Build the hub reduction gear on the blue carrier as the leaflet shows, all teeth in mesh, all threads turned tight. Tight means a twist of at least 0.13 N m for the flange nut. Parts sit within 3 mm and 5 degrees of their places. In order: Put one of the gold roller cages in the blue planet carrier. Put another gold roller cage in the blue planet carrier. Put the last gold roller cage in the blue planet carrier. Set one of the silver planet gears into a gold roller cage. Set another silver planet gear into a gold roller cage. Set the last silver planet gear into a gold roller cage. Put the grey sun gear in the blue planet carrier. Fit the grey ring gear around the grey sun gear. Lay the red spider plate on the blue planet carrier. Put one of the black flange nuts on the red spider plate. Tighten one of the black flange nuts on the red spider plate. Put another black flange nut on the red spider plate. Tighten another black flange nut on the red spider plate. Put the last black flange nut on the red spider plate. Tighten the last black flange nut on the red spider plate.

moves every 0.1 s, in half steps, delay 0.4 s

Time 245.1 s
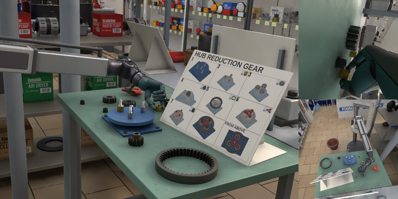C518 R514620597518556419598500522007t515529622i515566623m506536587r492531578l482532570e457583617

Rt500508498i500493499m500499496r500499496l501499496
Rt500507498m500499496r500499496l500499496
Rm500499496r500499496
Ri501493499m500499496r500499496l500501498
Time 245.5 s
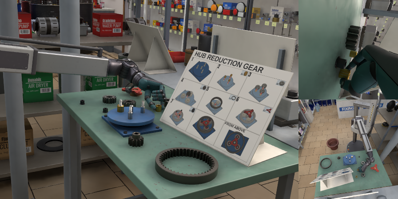C518 R514620597518556419598500522003t516531622i516565622m507533581r492530573l484531564e457583617

R501498498
R501496498t501509497m500500497r500500497
R501490498
R499480498
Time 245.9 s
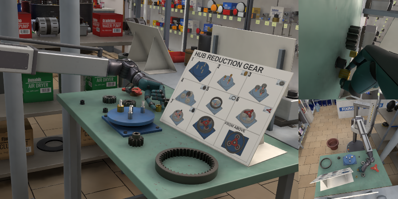C518 R514620597518556419598500522003t515530622i515565623m507532576r492529569l483530559e457583617

R499468498m500501498r500501498
R499450498
R498434492
R495420483
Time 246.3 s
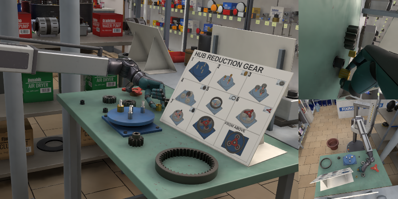C518 R514618597518556419598500522003t515530622i515565623m507532573r492528567l483531558e457583617

R489416470
R479428450
R471448429t501511497i501491498r499500497l501500500
R464474415t501513496i501489498m500500499
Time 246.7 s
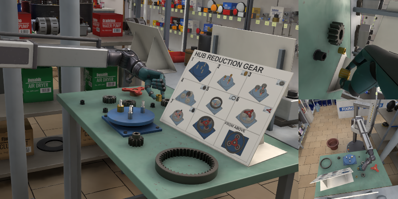C518 R514606596518556419598500522004t515530622i515565623m507533571r492529566l483531558e457573616

R462492413t501509498i501493499
R464500419t501508498
R471504429t501509497i501492498l500500501
R476510440t501509497i501493499
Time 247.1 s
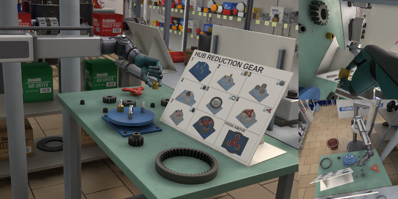C518 R509592584518556420598500522004t515530622i515565623m507533571r492529565l483531558e452560607

R482514453m500500501
R487518470t500508498
R495518485
R500512494
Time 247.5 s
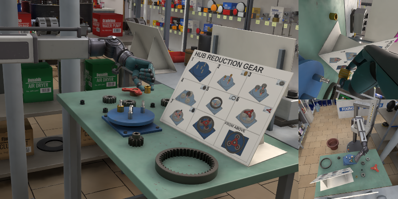C518 R501593568518556419598500522004t516530622i515565623m507533571r492529565l483531557e443560591

hold
hold
hold
R499502496495500497500
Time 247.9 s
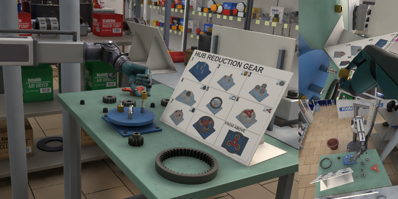C518 R499596562518556419598500522004t516530622i515565623m507533571r492529565l483531557e440563585

R497508497490500493500
R498510499491500492500
R499510498
R499512498
R501512498
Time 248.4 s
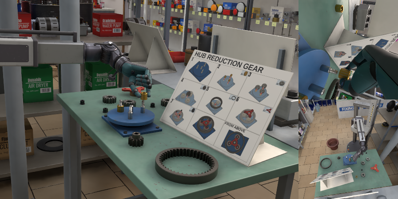C518 R499597562518555418598500522004t515530622i516565623m507533571r492529565l483531557e440564585

R501510498
R501510498
R499510498
R499512498
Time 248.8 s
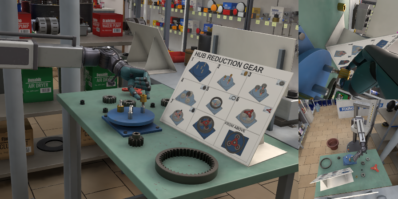C518 R498599562520551416598497522004t515530622i516565623m507533571r492529565l483531557e438568586

R501512498
R501512498
R501510498
R502510499
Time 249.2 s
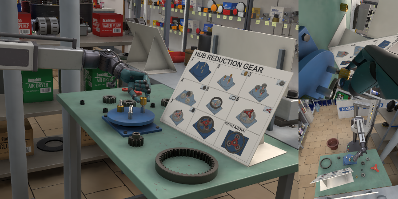C518 R498601562520551416598497522004t515530622i516565623m507533571r492529565l483531557e438570586

R502510499
R501510498
R501512498t502509497r500500499
R499512498
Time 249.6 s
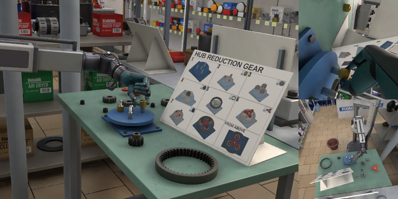C518 R498604562520551416598497522004t515530622i516565623m507533571r492529565l483531557e438573586

R499512498
R501512498
R501512498
R501510498
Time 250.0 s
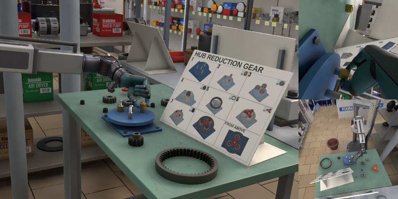C518 R498606562520551416598497522004t515530622i516565623m507533571r492529565l483531557e439575586

hold
hold
hold
R501498498t500504499i500497500r500500499
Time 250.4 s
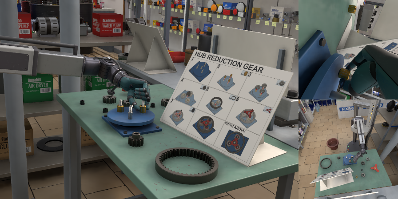C518 R498609562520551416598497522004t516530622i516565623m507533571r492529565l483531557e438577586

R501492498t500499500i500501500r500500501l501500500
R499480498r499500500l499500500
R503470503500498500500i500501500r500500499l499500500
R513468523501494502500t500499500i500501500r500500499l501500500
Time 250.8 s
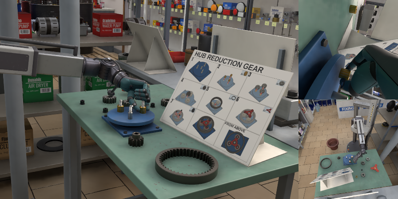C518 R498610562520551416598497522004t515530622i516565623m507533571r492529565l483531557e439577586

R525470549501490502500t500499500i500502500l501500500
R539480574501484502500t500497499i500506500m500500502r500500501l501500502
R548494586502480501500t500494499i500509500m500500506r500501505l500501505
R558498583502478501500t500493500i500508500m500501505r500501506l500501506
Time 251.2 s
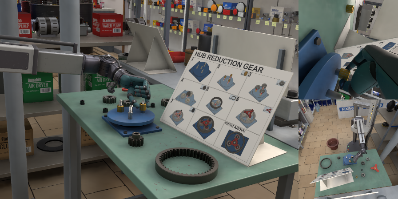C518 R499606562521551416597497523006t515528622i515566623m507533572r492529565l482531557e438574586

R568498576503478503500m500500507l500501509
R580498566503476503500m500500507r499501503
R587502554504476501500m499501506r499501503l500501504
R585512542504478501500r499501503l500501502
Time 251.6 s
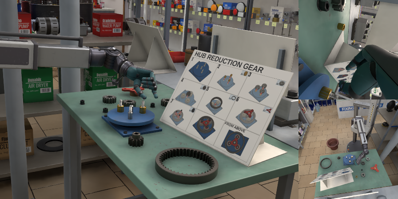C518 R505602575527551419595499531012t515525622i516570623m507533573r492529566l482531558e444570596

R578522531502480501500m500501503r500501503l500501502
R560536520502484501500m500501503r500501503
R537546512502488501500m500501502
R518544505502492501500m500502501r500500502l501500501
